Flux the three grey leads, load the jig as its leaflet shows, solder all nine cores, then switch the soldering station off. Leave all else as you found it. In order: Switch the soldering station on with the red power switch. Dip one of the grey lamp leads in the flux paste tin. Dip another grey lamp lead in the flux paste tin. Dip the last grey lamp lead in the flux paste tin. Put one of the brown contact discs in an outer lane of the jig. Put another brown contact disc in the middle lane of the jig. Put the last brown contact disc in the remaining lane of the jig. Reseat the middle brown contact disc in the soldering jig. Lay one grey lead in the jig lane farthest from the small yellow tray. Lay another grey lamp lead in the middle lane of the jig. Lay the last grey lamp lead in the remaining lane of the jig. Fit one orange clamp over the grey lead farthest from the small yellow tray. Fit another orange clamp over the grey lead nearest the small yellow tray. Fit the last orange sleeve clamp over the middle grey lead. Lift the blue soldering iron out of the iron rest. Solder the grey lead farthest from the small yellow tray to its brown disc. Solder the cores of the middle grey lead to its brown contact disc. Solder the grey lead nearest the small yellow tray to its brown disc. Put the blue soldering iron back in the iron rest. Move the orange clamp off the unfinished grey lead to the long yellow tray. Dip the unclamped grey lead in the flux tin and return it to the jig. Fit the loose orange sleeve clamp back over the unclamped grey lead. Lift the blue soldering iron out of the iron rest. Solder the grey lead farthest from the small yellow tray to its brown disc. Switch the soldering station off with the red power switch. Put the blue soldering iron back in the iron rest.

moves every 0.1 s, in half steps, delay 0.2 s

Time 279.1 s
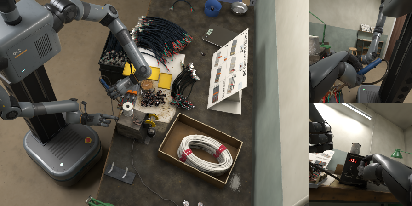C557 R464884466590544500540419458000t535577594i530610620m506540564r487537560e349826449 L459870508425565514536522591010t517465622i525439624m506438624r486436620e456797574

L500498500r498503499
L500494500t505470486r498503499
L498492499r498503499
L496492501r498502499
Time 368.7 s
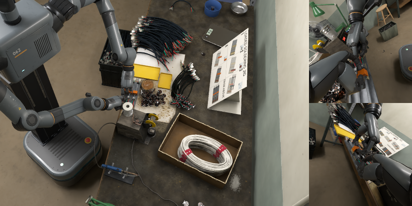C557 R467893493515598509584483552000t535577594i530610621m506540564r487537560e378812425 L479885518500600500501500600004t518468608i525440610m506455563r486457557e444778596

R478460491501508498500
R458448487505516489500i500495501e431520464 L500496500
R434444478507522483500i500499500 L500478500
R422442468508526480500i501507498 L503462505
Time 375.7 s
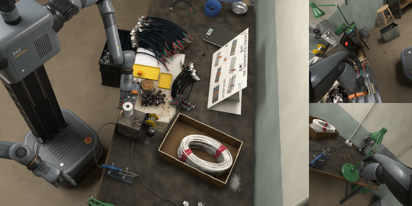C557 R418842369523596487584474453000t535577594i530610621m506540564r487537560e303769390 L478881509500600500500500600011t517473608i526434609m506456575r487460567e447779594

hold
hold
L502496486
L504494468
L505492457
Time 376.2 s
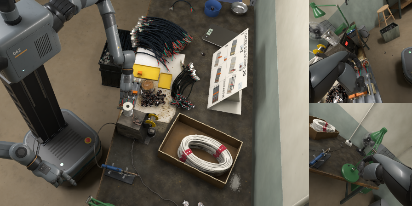C557 R418842369523596487584474453000t535577594i530610621m506540564r487537560e303769389 L479881509500600500500500600011t517473608i526434609m506456575r487460567e447779594

L505492456
L506492460
L505496470
L503498482
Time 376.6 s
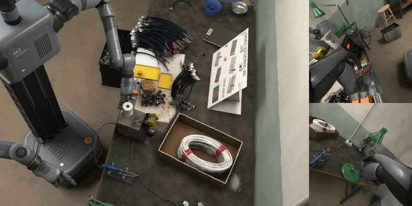C557 R418842369523596487584474453000t535577594i530610621m506540564r487537560e303769389 L480880500500600500500500600011t517473608i526434609m506456575r487460567e447785590

hold
hold
hold
Lt504498501i500497502m500500501
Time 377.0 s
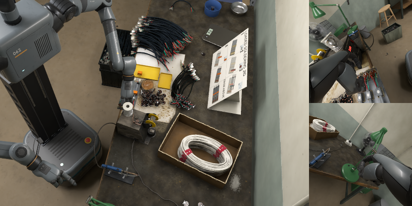C557 R418842369523596487584474453000t535577594i530610621m506540564r487537560e303769390 L480879497500600500500500600011t517473608i526434609m506456575r487460567e448787589

Lt524486503i501483509m500500515r500501506
Lt542468496i505450505m500471544r500493531
Lt544451482i507434489m500419542r497453551
Lt523443468i505450483m500400512r492402527
Lt498452468m500425485r492411502
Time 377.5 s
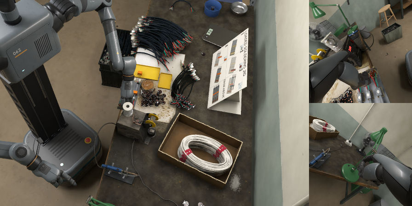C557 R418842369523596487584474453000t535577594i530610621m506540564r487537560e303769390 L480879497500600500500500600015t552454609i529399619m506444609r487459588e448787589

Lt487471481i501491492
Lt489489494i500499499m500479486
Lt496505505i498521517m500504501r501505503
R495502494 Lt495521511i494554528m500550503r504543516
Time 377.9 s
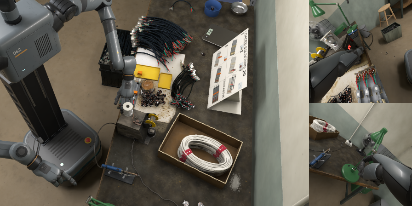C557 R418842370523596487584474453000t535577594i530610621m506540564r487537560e303769389 L480880499500600501499499600017t562399575i533361600m506370620r479363605e447787590

L498494487t486535512i492577521m500581474r508585497
Lt473544504i493569506m500571454r507584461
R503500503 Lt470539496i496542496m500534454r503549448
Lt480522495
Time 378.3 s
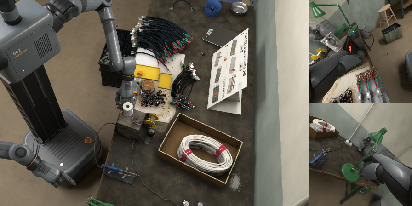C557 R417842369523596487584474453000t535577594i530610621m506540564r487537560e302769390 L480879496500600500500500600000t550423587i526425629m506439610r485431614e448787589

L501500502t490509494i500503499r500501488
R501500498 Lt490505495i501493503
L498504501i501492503
L498514501t491504494i501490504
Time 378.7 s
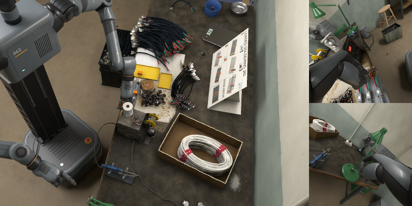C557 R417842369523596487584474453000t535577594i530610621m506540564r487537560e303769390 L480879497500600500500500600000t535451587i523461620m506456575r487459568e448787589

L498520501t491504496i501491504
L500520500t491504494i501490504
L500514500t492505496i501490504
R498500499 L500506500t492505494
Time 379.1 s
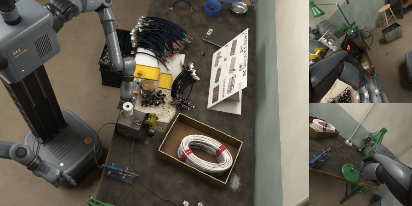C557 R418842369523596487584474453000t535577594i530610621m506540564r487537560e303769389 L480882497500600500500500600000t535453586i523464619m506456575r487460567e447789588

Lt492505496
Lt492505495i501487507
L500500500t492506495i501485507
Lt493506495i501487506
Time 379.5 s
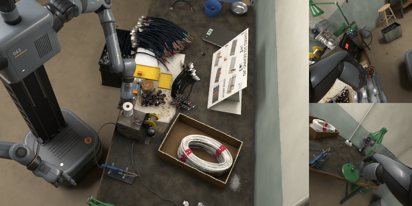C557 R418842369523596487584474453000t535577594i530610621m506540564r487537560e303769390 L480884497500600500500500600000t535454586i522468616m506456575r487460567e447789588

Li501486507
Lt496501497i501492504
Lt497499498
L498504499t498499498i500499500
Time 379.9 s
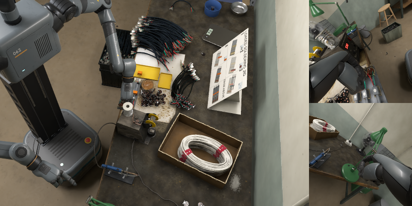C557 R418842369523596487584474453000t535577594i530610621m506540564r487537560e303769390 L480884497500600500500500600000t528459582i523454623m506456575r487460567e447789588

L499512498t498499498
L499516496t499499499i500501500
L499514496t499499499i500501500
L498510499t499499499
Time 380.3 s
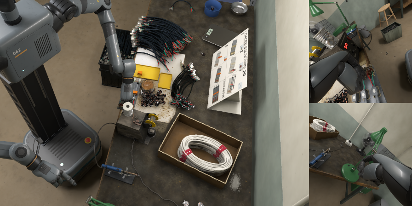C557 R418842369523596487584474453000t535577594i530610621m506540564r487537560e303769390 L480886497500600500500500600000t525458581i524453623m506456575r487460567e447791587

Lt499499499i500501500
Lt499499499i500499500
Lt499498499i500499500
Li500499501
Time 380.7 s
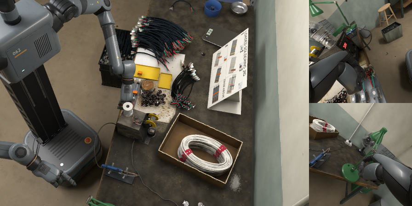C557 R417842369523596487584474453000t535577594i530610621m506540564r487537560e303769390 L480886496500600500500500600000t524457581i523456623m506456575r487460567e447791587

Li500498501
hold
Li500499501
R502500501
L499504504i500498501
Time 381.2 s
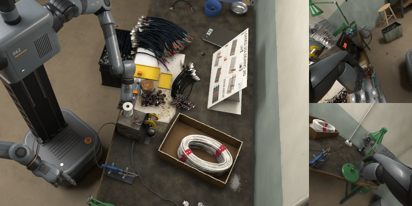C557 R417842369523596487584474453000t535577594i530610621m506540564r487537560e303769390 L480886496500600500500500600000t523456580i523455623m506456575r487460567e447791587

L499498502i500498501
L499496502
L498498501
L498500501i500501500
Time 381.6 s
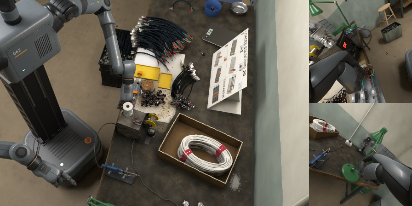C557 R418842369523596487584474453000t535577594i530610621m506540564r487537560e303769390 L480886497500600500500500600000t523456580i524452624m506456575r487460567e447791587

L498502501
L498502501
hold
L498500499i500501500
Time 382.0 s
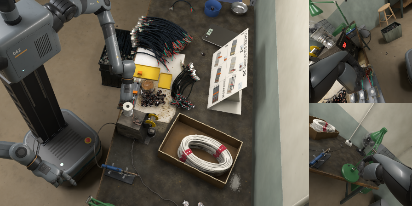C557 R418842369523596487584474453000t535577594i530610621m506540564r487537560e303769390 L479886497500600500500500600000t523456580i524452624m506456575r487460567e446791587

hold
hold
hold
L499500502
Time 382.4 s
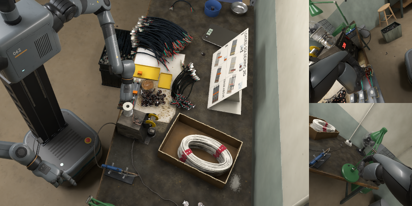C557 R418842369523596487584474453000t535577594i530610621m506540564r487537560e303769390 L479886497500600500500500600000t523456580i524452624m506456575r487460567e446791587

L498502501
L498502501
L498500501
L497500503
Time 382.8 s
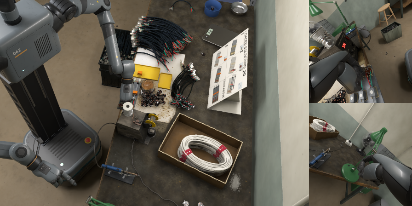C557 R418842369523596487584474453000t535577594i530610621m506540564r487537560e303769390 L479886497500600500500500600000t523456580i523453624m506456575r487460567e446791587

hold
hold
hold
L498502501
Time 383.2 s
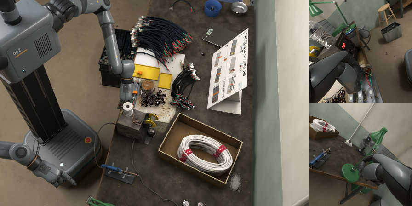C557 R418842369523596487584474453000t535577594i530610621m506540564r487537560e303769390 L478886497500600500500500600000t523456580i524452624m506456575r487460567e446791588

hold
L496502501
hold
Li500501499
hold
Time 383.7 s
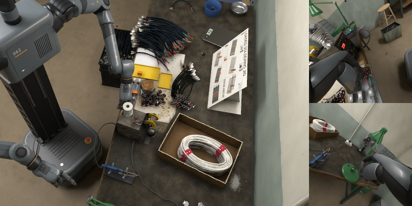C557 R418842369523596487584474453000t535577594i530610621m506540564r487537560e303769390 L478886497500600500500500600000t523456580i524453624m506456575r487460567e446791588

L500500500
L502496501
L504494501i500500501
L504490499
L504488499
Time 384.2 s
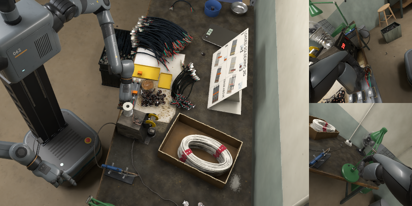C557 R418842369523596487584474453000t535577594i530610621m506540564r487537560e303769390 L478886497500600500500500600000t523456581i523453624m506456575r487460567e446791588

L502486499i500501500
Li500500501
hold
hold
